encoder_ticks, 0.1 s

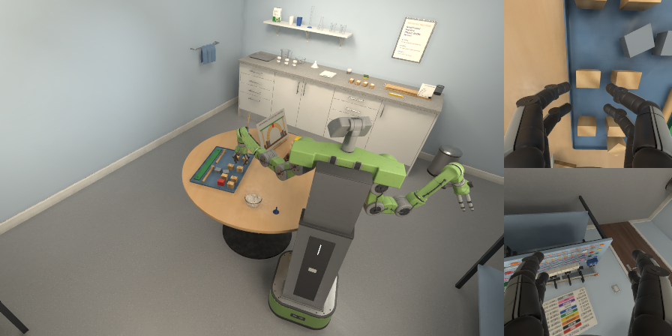R joints 70 9 65 79 128 138 67, 267 -711 343, 24 -66 -71, 94 -3 34, 126, tips 18 -74 147, 18 74 147, -18 74 147, -18 -74 147. L joints 54 41 32 29 46 -128 -97, 427 675 85, 0 0 -100, -2 100 0, 51, tips 18 34 147, 18 -33 147, -18 -33 146, -18 33 146. Torso joints 609. Base. Camera -1178 128 1332, 76 22 -61, 31 -95 6
2847,2147,2793,2942,3503,3616,2809,126,18,-74,147,18,74,147,-18,74,147,-18,-74,147,2664,2520,2415,2374,2569,592,939,51,18,34,147,18,-33,147,-18,-33,146,-18,33,146,609,0,0,2048

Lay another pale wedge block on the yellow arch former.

2847,2146,2793,2942,3503,3616,2808,126,18,-74,147,18,74,147,-18,74,147,-18,-74,147,2664,2515,2399,2382,2555,615,925,51,18,34,146,18,-34,146,-18,-33,146,-18,33,146,609,0,0,2048
